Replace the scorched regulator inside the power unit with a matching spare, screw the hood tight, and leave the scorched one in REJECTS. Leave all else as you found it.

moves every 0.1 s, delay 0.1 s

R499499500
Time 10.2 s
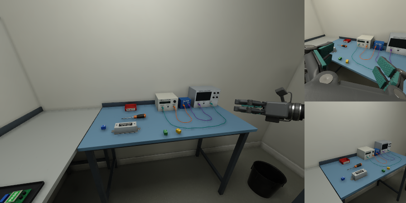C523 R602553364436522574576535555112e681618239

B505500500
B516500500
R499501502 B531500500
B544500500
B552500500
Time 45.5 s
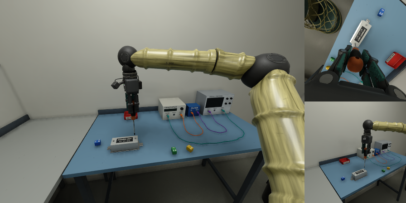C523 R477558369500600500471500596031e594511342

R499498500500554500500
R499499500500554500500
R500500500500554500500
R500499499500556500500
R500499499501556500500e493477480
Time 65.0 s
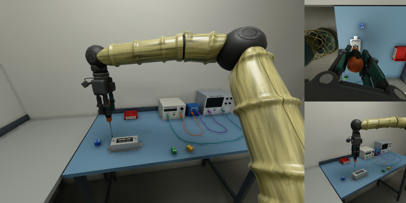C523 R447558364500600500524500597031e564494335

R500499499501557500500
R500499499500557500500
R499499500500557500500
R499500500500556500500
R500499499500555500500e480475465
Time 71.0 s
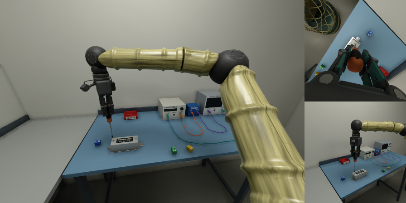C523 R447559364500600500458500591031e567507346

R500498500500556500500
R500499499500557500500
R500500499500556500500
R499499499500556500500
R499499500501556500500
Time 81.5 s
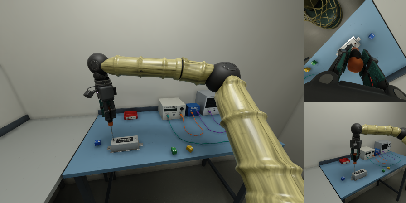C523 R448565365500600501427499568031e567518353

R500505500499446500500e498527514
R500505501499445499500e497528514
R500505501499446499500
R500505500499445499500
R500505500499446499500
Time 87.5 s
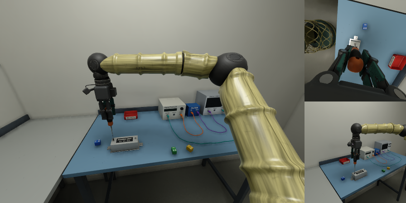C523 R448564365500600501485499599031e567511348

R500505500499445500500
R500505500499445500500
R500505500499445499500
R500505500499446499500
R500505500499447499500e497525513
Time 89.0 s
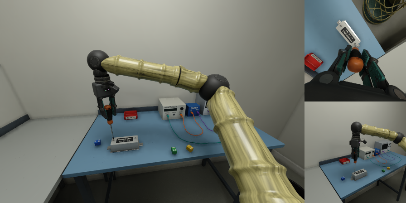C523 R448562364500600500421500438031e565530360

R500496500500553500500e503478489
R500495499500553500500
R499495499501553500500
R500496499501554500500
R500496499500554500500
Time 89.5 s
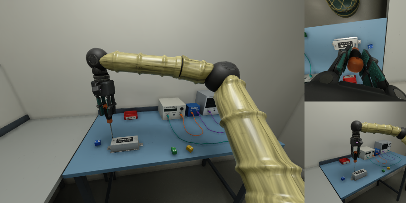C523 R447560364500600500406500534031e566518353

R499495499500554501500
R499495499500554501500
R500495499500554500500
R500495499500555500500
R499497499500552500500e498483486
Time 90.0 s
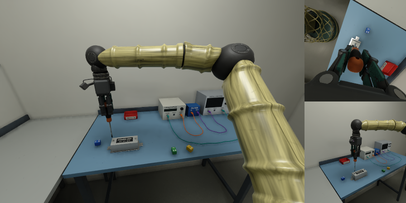C523 R447558364500600500481500598031e566504344

R500498500500547500500
R500500501500546500500
R500499499501549500500
R499499498501554500500
R500499499500556500500
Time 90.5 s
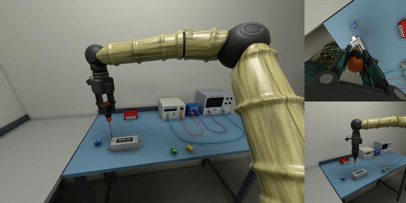C523 R447557364500600500569500573031e564493335

R500499500500556500500
R500499500500556500500
R499499499500556500500
R500499499500555500500
R500499500500551500500
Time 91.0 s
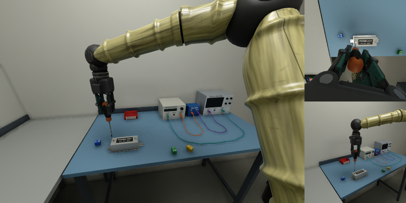C523 R447557364500600499597500474031e558480320

R500499500501530500500
hold
R500500501500501500500
hold
R500499499
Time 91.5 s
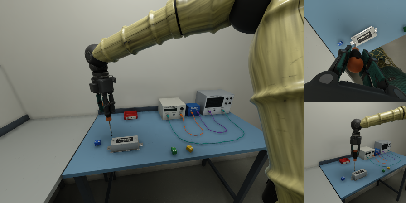C523 R447557364500600500580500440031e553474312

hold
hold
R500502500
R501511501500501500500e503505509
R503519502500502500500e507511517
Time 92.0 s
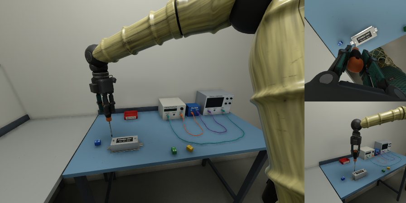C523 R447558364500600500580500440031e553474312

R502518502500502500500e508513518
R500510501e506511514
R499506499e504508511
R500504499e504507510
R500503500
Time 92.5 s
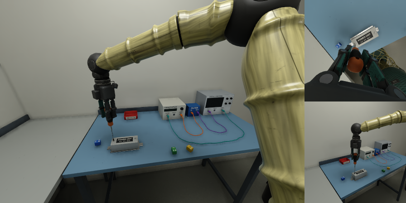C523 R448565364500600501579500439031e556479320

hold
hold
hold
R500504500500477500500
R500504501500454500500
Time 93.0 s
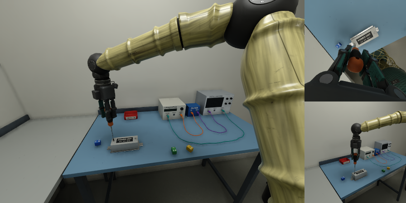C523 R448565364500600500581500442031e557480321

R501504502499445500500
R501504502499445500500
R500504501500445500500
R500504501499445500500
R500504501499444500500
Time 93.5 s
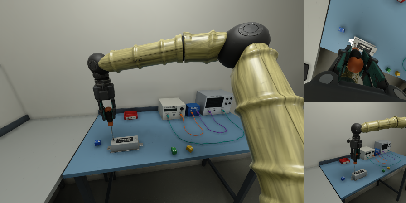C523 R448565365500600501592499539031e564493335

R500504501499444500500
R500504500499445500500
R500504501499446500500
R500504501499445500500
R499504500500444500500
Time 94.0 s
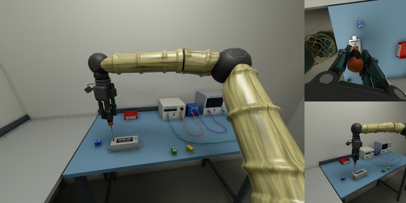C523 R448565365500600500513500599031e567507346

R499504500500445499500
R499504500500445499500
R499505500499445500500
R500505500499445500500
R500505500499446500500e498526514
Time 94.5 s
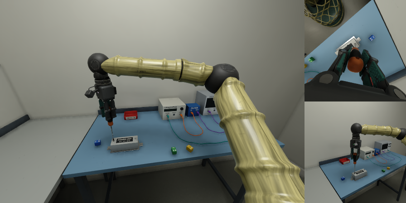C523 R448564365500600500421499562031e567520354

R499505499500447499500e497526513
R499505499500447499500
R500505500499449499500
R500505500499465500500
R500505500499486500500
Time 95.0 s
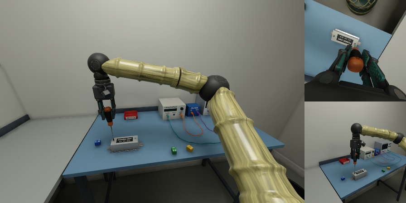C523 R448564365499600500404500472031e566531360

hold
hold
R499499500e499495498
R499493500e499487494
R499486499e500480491
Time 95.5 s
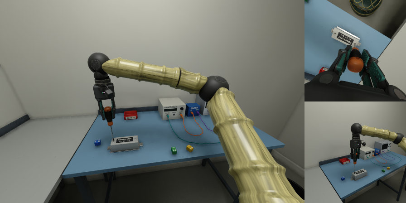C523 R448564365500600500406499466031e566532360

R500483499e500481491
R501486503500504501500
R503491510499511503500
R506498521498525507500
R509504530496538511500
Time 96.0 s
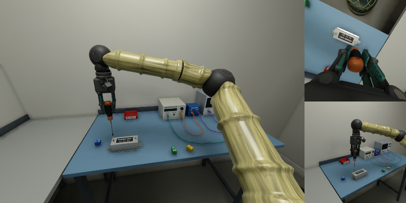C523 R448557368496600499402496479031e567525357

R510507535493543512500
R510507536490544512500
R510507536488544512500
R510507536487544512500
R511508537484545511500
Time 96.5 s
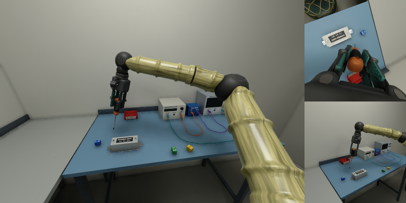C523 R453561387472596494421480558031e582529357

R511509536481543511500
R509514532482537509500
R507520526485529507500
R504526515491518505500
R502529507496508502500
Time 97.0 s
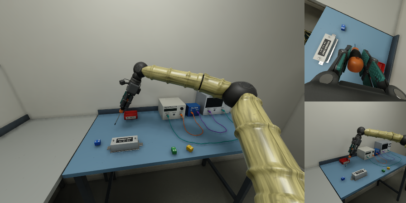C523 R458569404452587491479498598031e592537357

R500529502
R500526500500501500506
R504520500500500499500
R509514501501500496500
R517515502502500492500
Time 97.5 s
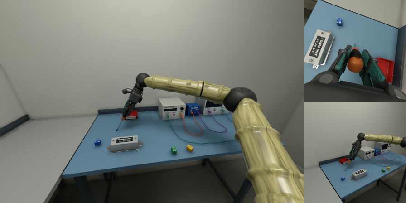C523 R460583405452587492483500599031e596543358

R525520503502500488500
R527524504502500486505
R526526504502500485500
R523528503502500484500
R521529503502500485500
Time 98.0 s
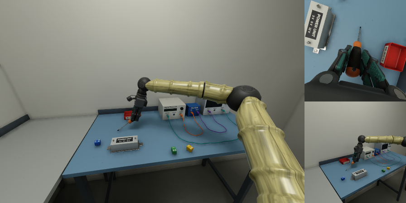C523 R473595407472596495484500599032e598541357

R517530503502499485500
R514531502503499485500
R510529501503500487500
R507524500502500490500
R503513500501500494500e492503504
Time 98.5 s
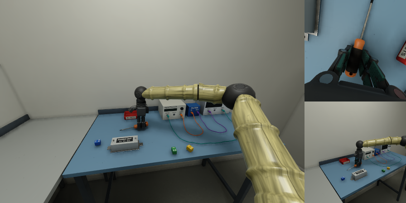C523 R481611409496600500483500599032e593539358

R501505500
hold
hold
R500500500500500499524
hold
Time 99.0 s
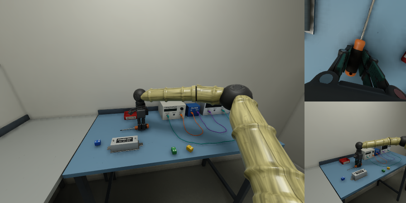C523 R481614409499600500483500599032e591540359

hold
hold
hold
hold
R500489500
R499478499500501500500
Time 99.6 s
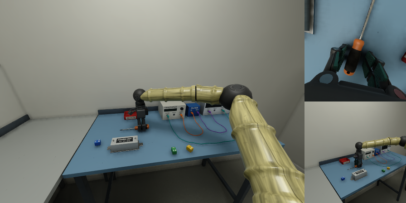C523 R481613409500600500483500599055e590540359

R498474497500506501500
R497477493499514501503
R496481487499528503500
R494484481498541504505
R493488479497547505500
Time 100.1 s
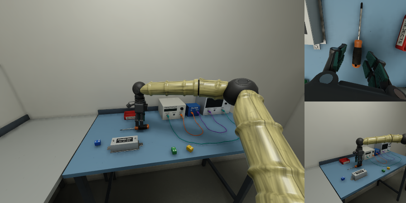C523 R480601404497600500515501599061e591533356

R493493479496548505503
R493495479495548505500
R493495478494547505500
R492495478493547505500
R493495479492547504505
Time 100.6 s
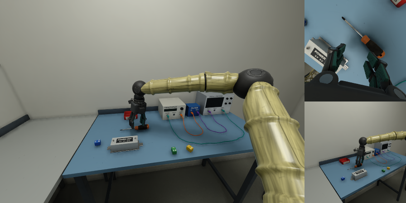C523 R476598393486599498587513548064e595523350

R493494478490548504500
R492494478490547504500
R493495478489547504500
R493495478488547504505
R493494479487547504500
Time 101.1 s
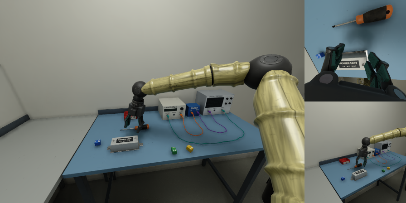C523 R473595381477597497589520459072e596512342

R493494479486546503500
R493495479486544503500
R493495481487540503500
R495496485489530502500
R497497491492520501503
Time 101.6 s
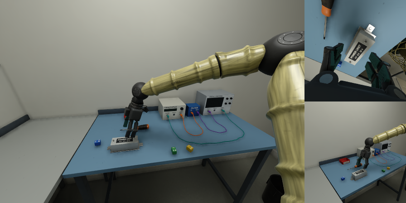C523 R469592370468595495529505404074e594498332

R498499495495511501500
hold
R500500500500500500500
hold
hold
R495511499
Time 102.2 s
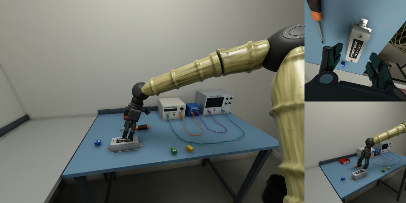C523 R469592368466594495515500401077e593495329

R491523499500500500496
R488530498e485508514
R488530498500500500494
R490527498
R492522498
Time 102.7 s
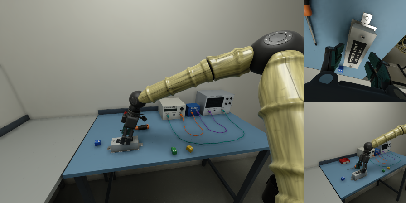C523 R464604367466594494515499401071e586498335

R496512499
R499503500
hold
R500500499501500500481
hold
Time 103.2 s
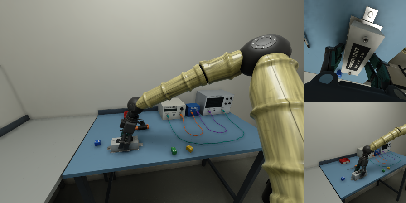C523 R462610367466594494515500401071e583499337

hold
hold
R499499500
R499499500500500500493
R500499500500500500504
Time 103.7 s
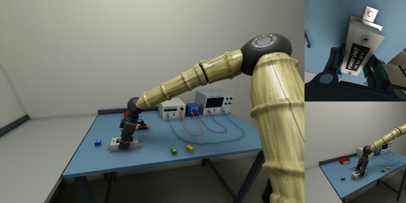C523 R462610367466594495515500401056e582499337

hold
hold
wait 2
R500498500
R500497500
R500496500
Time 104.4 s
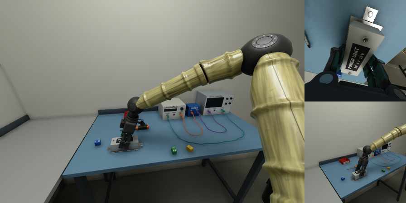C523 R462609367466594495515500401056e583499337

hold
R500498500
R500497500
hold
hold
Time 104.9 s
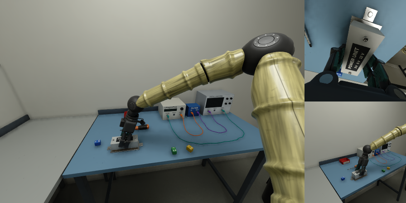C523 R462608367466594495515500401056e583499336

hold
R500492499
R500482499
R500472499
R501468500
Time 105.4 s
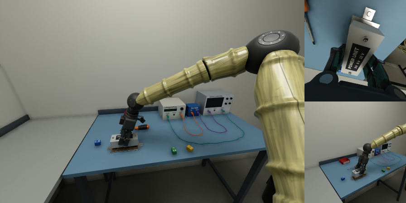C523 R462603367466594495515500401056e584497335

R508470503
R519478507
R535489512
R547498516
R553501517
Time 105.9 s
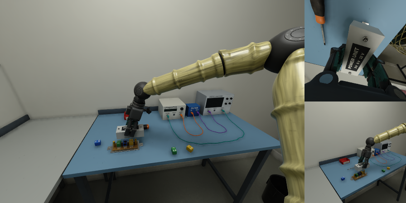C523 R474592371466594495515500401056e595496329

R554501518
R553501518
R552503517
R543509514
R531516511e522517497
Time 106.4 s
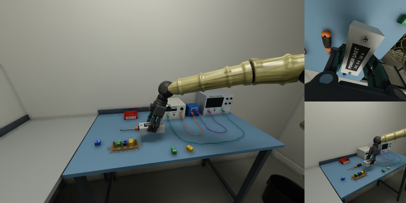C523 R502593380466594495515500401056e619505323

R517526506
R507532503
R501529501
R499522499
R500514499
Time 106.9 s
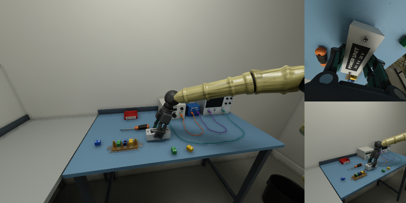C523 R509607383466594495516500401056e625512325

R500508500
R500504500
hold
hold
R499500500500500500518
hold
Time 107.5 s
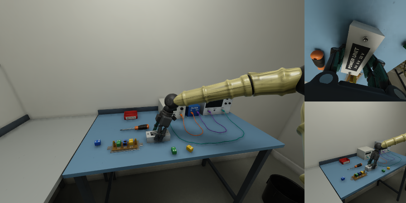C523 R509611383466594495515500401056e624513327

hold
hold
hold
hold
R500488500
